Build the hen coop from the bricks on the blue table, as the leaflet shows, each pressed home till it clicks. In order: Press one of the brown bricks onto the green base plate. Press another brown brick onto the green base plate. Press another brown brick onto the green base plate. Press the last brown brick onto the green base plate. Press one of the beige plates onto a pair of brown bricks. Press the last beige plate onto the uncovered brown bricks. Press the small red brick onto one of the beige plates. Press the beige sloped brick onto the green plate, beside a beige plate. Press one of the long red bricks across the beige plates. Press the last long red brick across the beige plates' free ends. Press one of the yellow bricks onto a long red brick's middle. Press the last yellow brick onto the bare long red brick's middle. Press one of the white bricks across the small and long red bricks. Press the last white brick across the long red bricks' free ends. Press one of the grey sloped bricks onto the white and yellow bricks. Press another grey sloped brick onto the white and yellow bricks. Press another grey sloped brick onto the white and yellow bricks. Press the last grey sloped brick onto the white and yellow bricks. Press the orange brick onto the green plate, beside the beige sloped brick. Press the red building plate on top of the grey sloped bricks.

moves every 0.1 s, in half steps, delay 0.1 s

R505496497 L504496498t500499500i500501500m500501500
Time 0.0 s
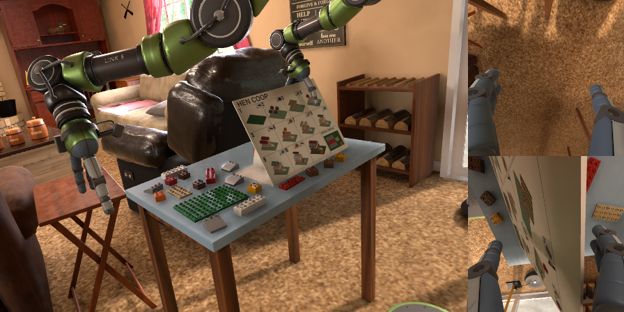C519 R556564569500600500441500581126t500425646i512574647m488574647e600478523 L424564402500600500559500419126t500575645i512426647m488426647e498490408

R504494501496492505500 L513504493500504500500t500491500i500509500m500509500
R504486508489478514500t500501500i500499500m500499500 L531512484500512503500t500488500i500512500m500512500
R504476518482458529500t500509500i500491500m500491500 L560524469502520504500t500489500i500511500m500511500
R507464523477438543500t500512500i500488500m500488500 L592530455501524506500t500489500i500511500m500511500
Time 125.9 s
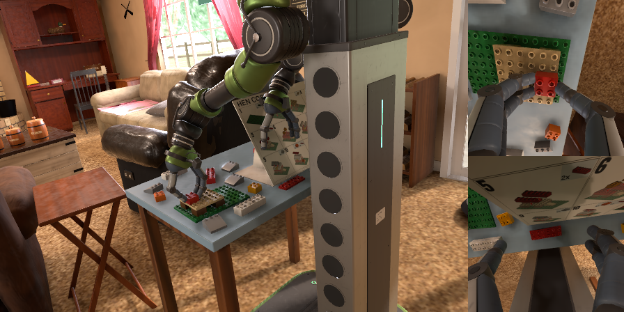C519 R527576507499600500580501560110t500436645i512562647m488562647e623497533 L457601469504600504420506440026t500521643i512478646m488478646e521501425

R489388564504510501500t500512500i500488500m500489500 L500496500t500501500i500499500m500499500
R490376578506510503500t500512500i500488500m500489500 L500478500t500501500i500499500m500499500
R492380591506506503500t500511500i500488500m500489500 L499464499500496500500
R495388602507500501500t500512500i500488500m500489500 L496458499496482496500
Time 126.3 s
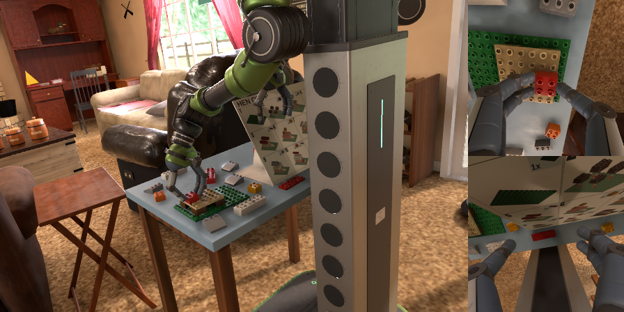C519 R525556520497600503583501555083t500450646i512549646m488550647e626495519 L456598470504600504421506439030t500523644i512476646m488476646e522500424

R499402615509496503500t500512500i500488500m500489500 L491460495491462492500t500503499i500497499m500497499
R501420627510490501500t500512500i500488500m500489500 L478462488487436488500t500504500i500496500m500495500
R504440639511484500500t500512500i500488500m500488500 L469466474483416486500t500506501i500495500
R507464647513478498500t500505500i500495500m500489500 L466470457481404488500t500505502i500496501m500497501
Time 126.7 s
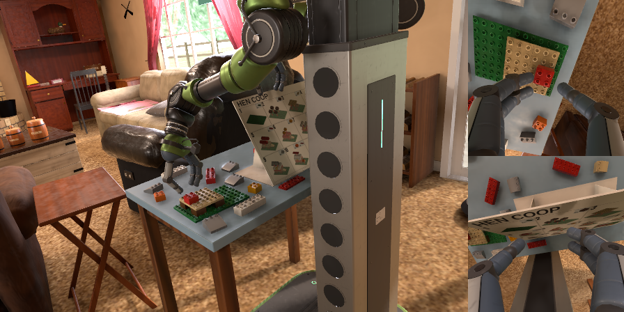C519 R525541540495600507581499559054t500464646i512534647m488537647e613499501 L454591467509600500444505417037t500527644i512473646m488473646e520503430

R513492650513474498500t500505500i500495500m500495500 L471476437481400491500
R519524647513470498500i500498500 L478484419481398494500m500499500
R524552638514468497500t500508499i500494499m500496499 L487490403481400496500m500499500
R528576628514468497500t500502500i500499500m500498500 L497492390482402499500
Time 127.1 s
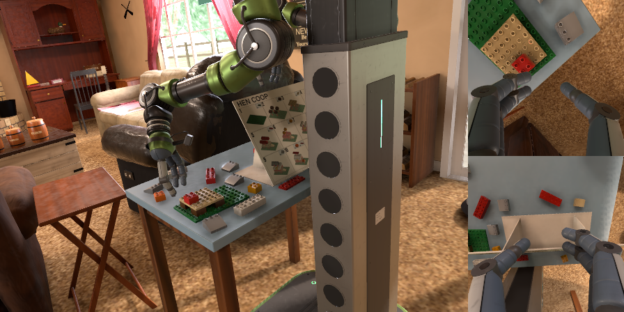C519 R528543566494599514570494572043t500470646i512530646m488531647e593505503 L449588455514599498501498400042t500530645i512471646m488471646e517506442

R529594615513466495500m500499500 L508494378483408501500
R532608604513464495500t500498500 L519494369484414502500
R534618592510460495500 L531490365487422505500
R538624579507456493500t500499500 L545486364489436509500
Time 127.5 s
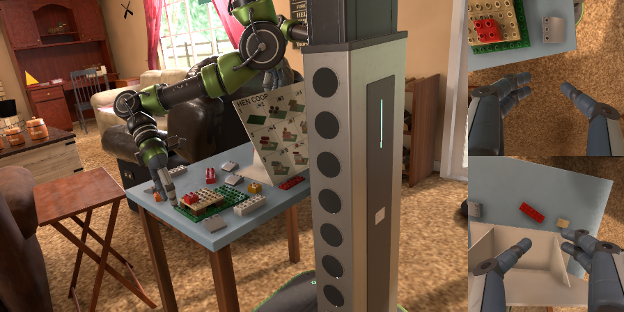C519 R533560585492598519553488584042t500470645i512529647m488529647e584508511 L451586433515599498551491415042t500530645i512471646m488471647e516506453

R542628567504450493500 L558478368493452513500
R546630554500440492500 L573472379498474517500
R548626540494430492500 L576468399501492520500
R543616527488416492500 L570470426501504517500
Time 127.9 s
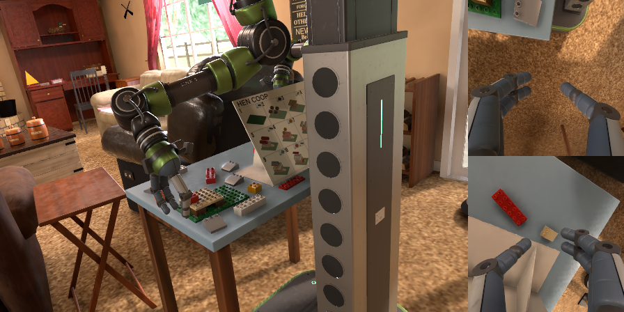C519 R540582595490598516521486597043t500470645i512530647m488529647e578509524 L462582412506600500569496427042t500530645i512471646m488471647e519504466

R537598516484406493500 L552476450499510513500
R526576511483400495500 L530486474
R516554504483406498500
R508534500486422500500 L504500496497502500500
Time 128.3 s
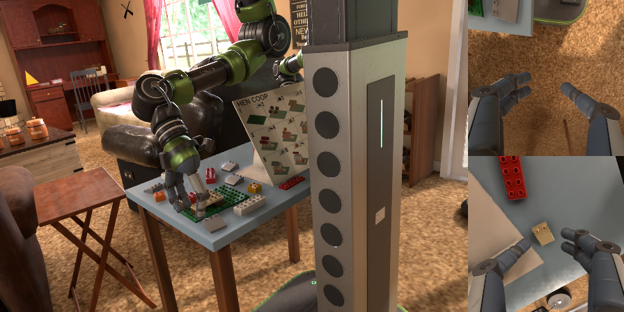C519 R546597598488599500465496594043t500470645i512530647m488529647e572508539 L468579406500600500566500425042t500530645i512471646m488471647e520502474

R503518497489446500500
R501508499494470500500
R501502499
hold
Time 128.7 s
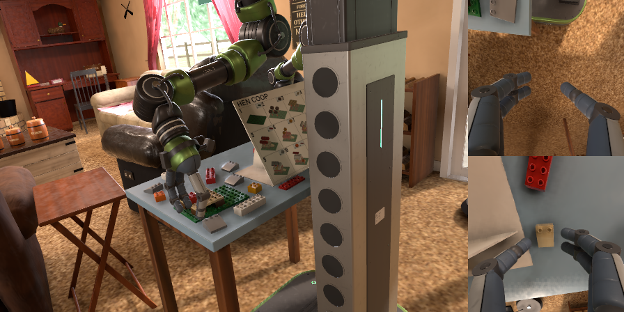C519 R546600597489599492443500582043t500470645i512530647m488529647e570506544 L468579406500600499565499424042t500530645i512471646m488471647e520502474

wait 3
L500500497
R500498497 L500502497
hold
hold
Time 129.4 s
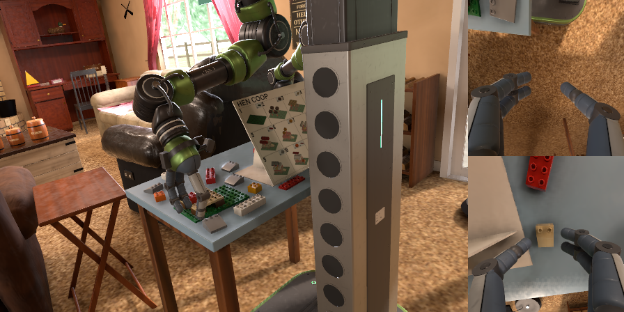C519 R546600597489599492443500582043t500470645i512530647m488529647e570507544 L468579406500600499565499424042t500530645i512471646m488471647e520502474

R499498499
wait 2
R503502497500504500500
R504508496500508500500
R504518496500508500500
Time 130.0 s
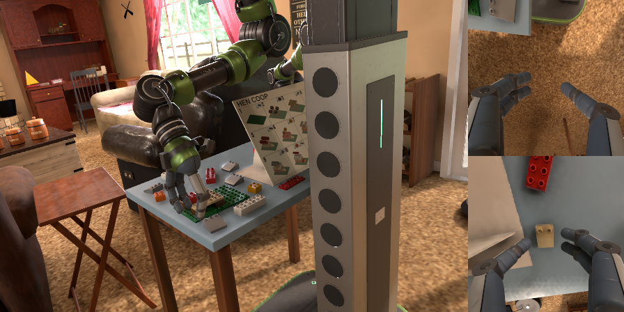C519 R546600597489599492444500583043t500470645i512530647m488529647e570506544 L468579406500600499565499424042t500530645i512471646m488471647e520502474

R503528497
R501534499
R500534497
R499526499
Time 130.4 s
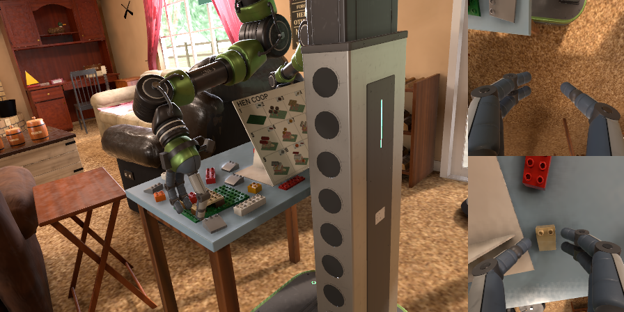C519 R546605597489599492447500585043t500470645i512530647m488529647e569506547 L468579406500600499565499424042t500530645i512471646m488471647e520502474

R500518497
R501510499
R501504499
hold
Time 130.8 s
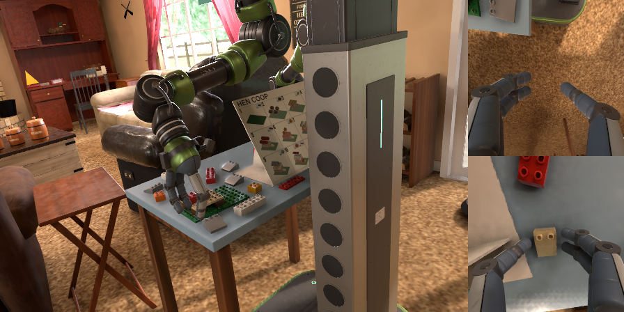C519 R546608597489599492447500585043t500470645i512530647m488529647e568505549 L468579406500600499565499424042t500530645i512471646m488471647e520502474

Rt500504500i500496500m500495500
Rt500512500i500488500m500488500
Rt500512500i500488500m500488500
Rt500503499i500498499m500497499
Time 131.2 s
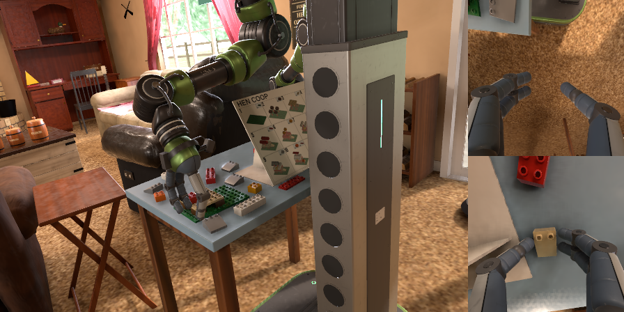C519 R546609597489599493447500585028t500477646i512522647m488522647e568505549 L468579406500600499565499424042t500530645i512471646m488471647e520502474

Rt500513494i500491496m500490496
Rt500525488i500481492m500481492
Rt500532484i500475490m500474489
Rt500530485
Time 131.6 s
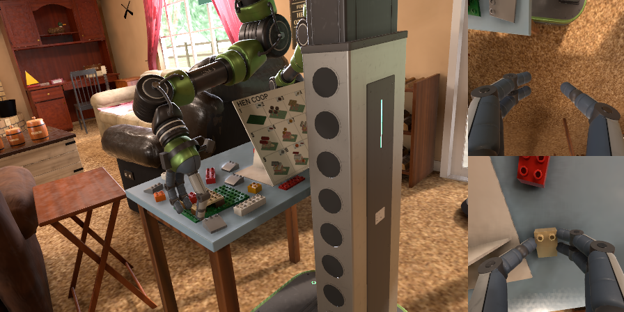C519 R546609597489599493447500585025t500480644i512522646m488522646e568505549 L468579406500600499565499424042t500530645i512471646m488471647e520502474

Rt500529486i500475490
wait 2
R501486499
R501472499
R500462497500506500500
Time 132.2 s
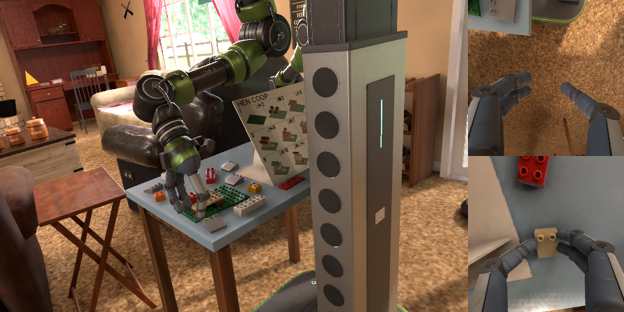C519 R546607597489599493447500585025t500480644i512522646m488522646e569506547 L468579406500600499565499424042t500530645i512471646m488471647e520502474

R497464497503512500500
R483476492504524498500
R466488487507532496500
R436496475507534496500
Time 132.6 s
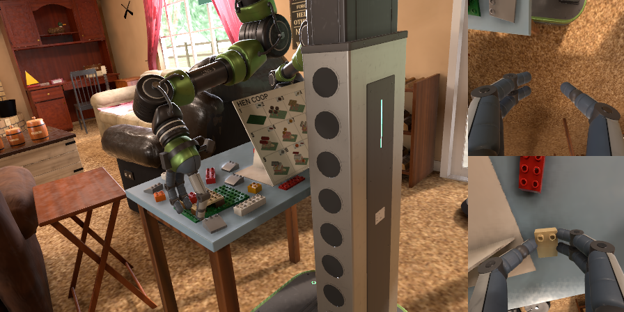C519 R543602596489599496457499590025t500480644i512522646m488522646e570507543 L468579406500600499565499424042t500530645i512471646m488471647e520502474

R411496463505530494500
R397494449504522496500
R392492437501516496500
R392490426500510497500
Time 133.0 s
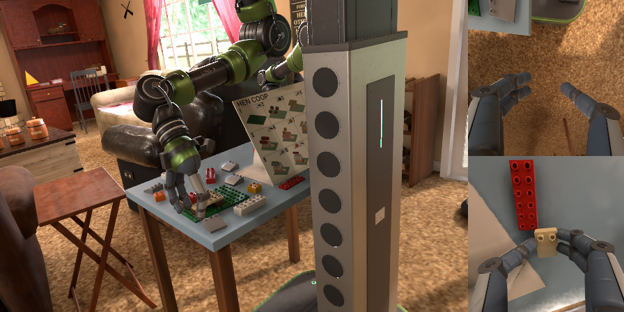C519 R527601589493600501471497596025t500480644i512522646m488522646e568507540 L468579406500600499565499424042t500530645i512471646m488471647e520502474

R394490420499506499500
R398488413497502497500
R401488410497500497500
R404486404497498497500
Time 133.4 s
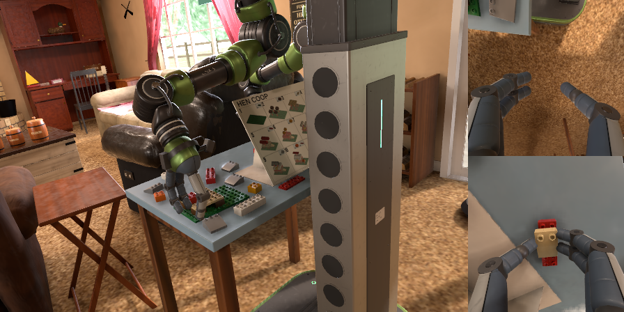C519 R509600574496600500474499596025t500480644i512522646m488522646e563507538 L468579406500600499565499424042t500530645i512471646m488471647e520502474

R406486401497496497500
R410486397496494499500
R413486394496494499500
R419488391496494499500
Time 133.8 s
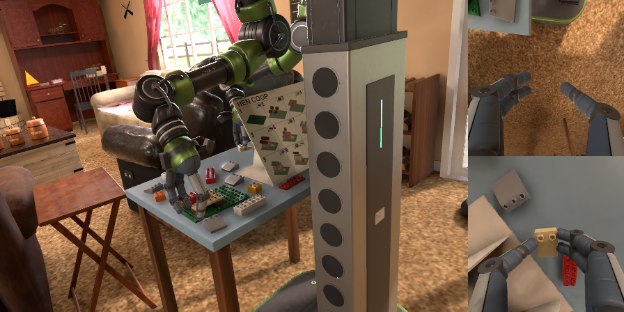C519 R493598557498600499471501596025t500480644i512522646m488522646e557506536 L468579406500600499565499424042t500530645i512471646m488471647e520502474

R423486386496492499500
R430488382494490500500t500528487i500474490m500473489
R437488377494490500500
R445492374496490502500
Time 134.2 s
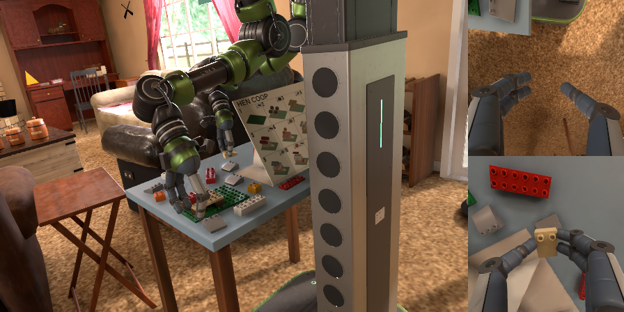C519 R480596537499600497466503594025t500480644i512522646m488522646e550504533 L468579406500600499565499424042t500530645i512471646m488471647e520502474

R454492371497488503500
R466494367497486503500
R476494365497486506500
R491496363497484506500
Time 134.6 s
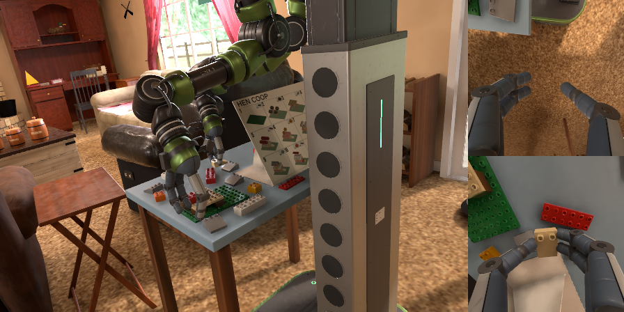C519 R473595514499600496460503591025t500480644i512522646m488521646e545503527 L468579406500600499565499424042t500530645i512471646m488471647e520502474

R506498365497482509500
R521500369500476511500
R530504383500474514500
R528508414502472516500
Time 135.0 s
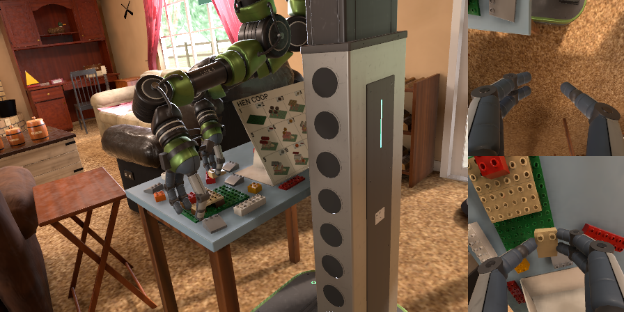C519 R475595492494600496448500586025t500480644i512522646m488521646e548504520 L468579406500600499565499424042t500530645i512471646m488471647e520502474

R522516447502474516500
R512528476500482511500
R505540491
R501544499
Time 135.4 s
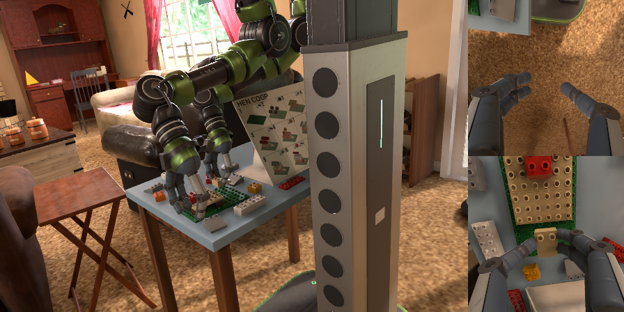C519 R478599485487599496439496579025t500480644i512522646m488521646e549504518 L468579406500600499565499424042t500530645i512471646m488471647e520502474

R501540501
R501526501
hold
R503502500
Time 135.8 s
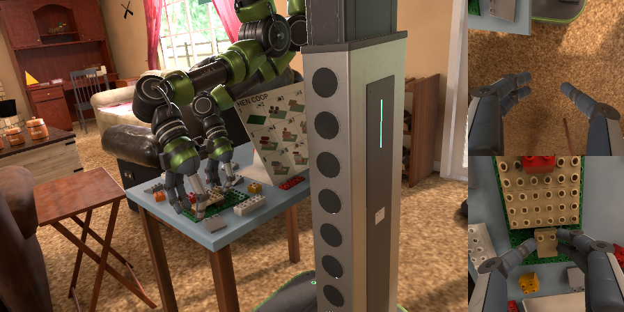C519 R477604485487599495438496579025t500480644i512522646m488521646e545503517 L468579406500600499565499424042t500530645i512471646m488471647e520502474

hold
hold
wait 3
R503500503
hold
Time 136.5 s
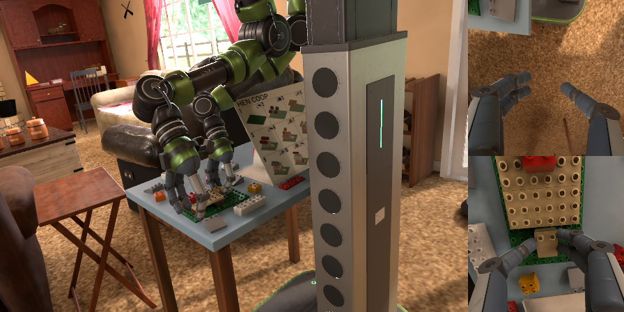C519 R477605485487599495438496579025t500480644i512522646m488521646e545503517 L468579406500600499565499424042t500530645i512471646m488471647e520502474

Rt500527488m500473488
hold
hold
R497502494501502501500
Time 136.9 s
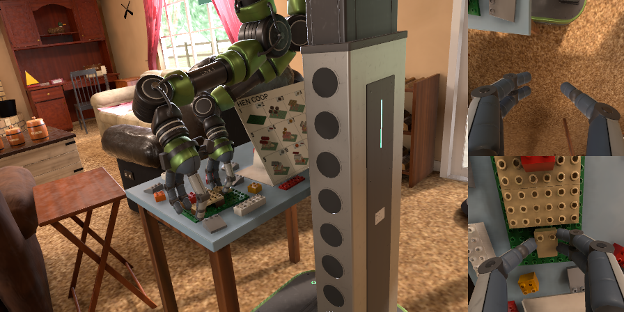C519 R478605485487599495438496579025t500479644i512522646m488521646e546503517 L468579406500600499565499424042t500530645i512471646m488471647e520502474

R494504492502502504500
R494506492
R498506496
R500506497
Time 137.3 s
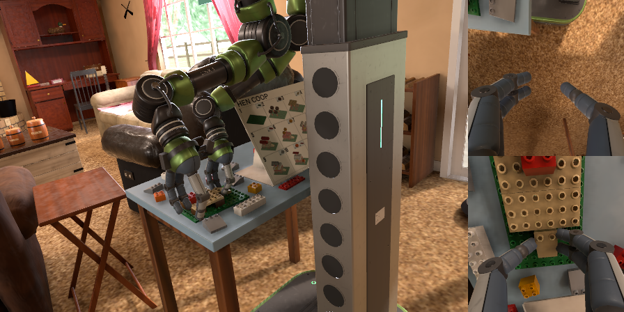C519 R477606484486599496439494579025t500479644i512522646m488521646e545503517 L468579406500600499565499424042t500530645i512471646m488471647e520502474

R503508500
hold
R504502501
R503502503
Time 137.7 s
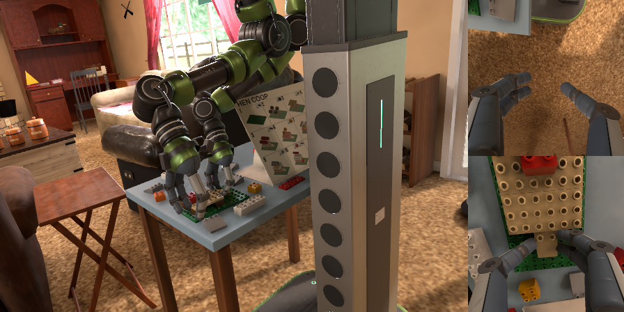C519 R477606484485599496439494579025t500479644i512521646m488521646e544502517 L468579406500600499565499424042t500530645i512471646m488471647e520502474

R502502504
R500502503
R499502501
R499502499
R500502497
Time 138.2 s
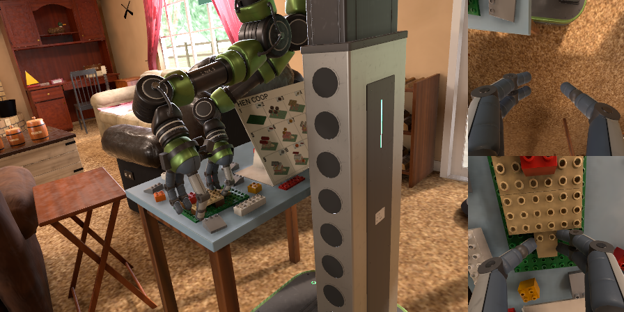C519 R476607484485599496439494579025t500479644i512521646m488521646e543502517 L468579406500600499565499424042t500530645i512471646m488471647e520502474

R503502497
R506502497
R506504500
R507508501
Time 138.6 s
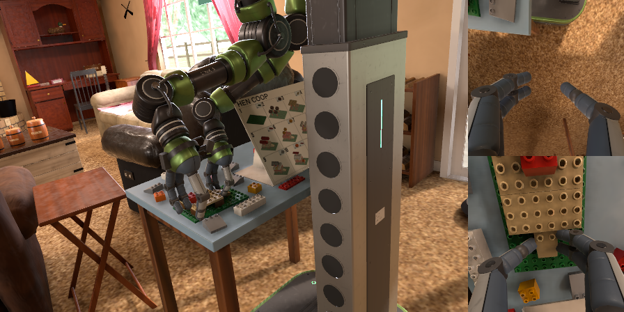C519 R476607484485599496439494579025t500479644i512521646m488521646e544502516 L468579406500600499565499424042t500530645i512471646m488471647e520502474

R509512503
R511518505
R514524505
R516528507
Rt500530485i500476490m500475490
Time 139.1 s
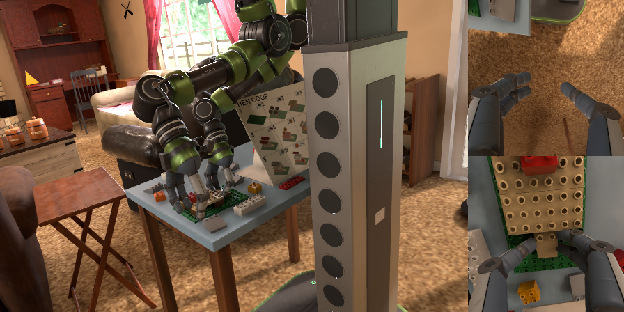C519 R476607484484599496439494579025t500480644i512522646m488521646e543502516 L468579406500600499565499424042t500530645i512471646m488471647e520502474

hold
hold
hold
R507512504501500499500t500526488i500476491m500476491
R503502500500500500500t500518493i500483495m500483495
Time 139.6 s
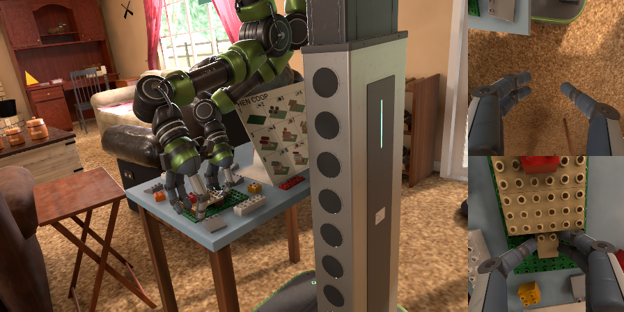C519 R476608484484599495439494579025t500481643i512523646m488522646e543502516 L468579406500600499565500424042t500530645i512471646m488471647e520502474

R503500500t500506498i500494499m500494499
R503500500t500499500i500501500m500501500
Rt500499500i500502500m500502500
Rt500499500i500502500m500502500
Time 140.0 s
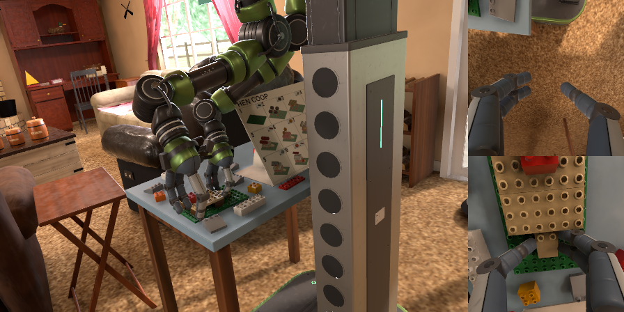C519 R476608484484599495439494579029t500478643i512524646m488525646e543502516 L468579406500600499565499424042t500530645i512471646m488471647e520502474

hold
R501498501i500501500
R501476501
R501456501
R506456505504500493500
